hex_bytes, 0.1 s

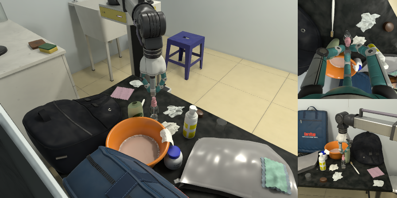R 2 433 568, 0 100 0, 84 0 -54, 15, tips 0 -15 146, 14 7 146, -13 8 146. Camera 1343, -2 64 77, 100 3 0

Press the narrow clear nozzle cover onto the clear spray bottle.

800801807800800800FF8800800800800800800800800800
